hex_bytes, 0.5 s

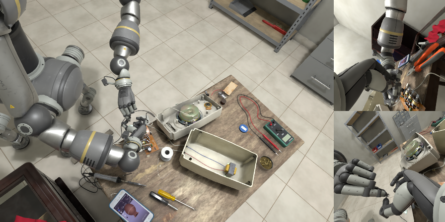R -50 757 417, -53 29 80, 85 22 48, 22, tips 13 15 90, 14 63 91, 6 37 62, -9 33 55, -18 34 49. L -57 732 410, 33 84 -43, -1 46 89, 0, tips 13 -35 104, 14 -47 105, 5 -38 52, -9 -36 47, -18 -35 43. Camera 853, 11 85 52, 99 -12 0

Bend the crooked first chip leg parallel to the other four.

7FF7CB819800800800BC1800800800800800800800800800800800800800800800800800800800800800FE3800800800800800800800800800800800800800800800
